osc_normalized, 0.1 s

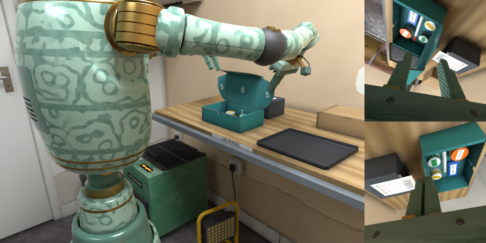R 625 -172 178, -3 52 -86, -100 0 3, 2. L 616 134 232, -11 -60 -79, 97 11 -22, 40. Base. Camera -241 -794 396, 55 77 -31, 80 -59 -5

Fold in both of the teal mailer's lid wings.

[0.000, 0.000, 0.000, 0.000, 0.000, 0.000, 1.00, 0.020, -0.005, -0.022, 0.042, -0.087, -0.071, 0.28, 0.000, 0.000, 0.000]
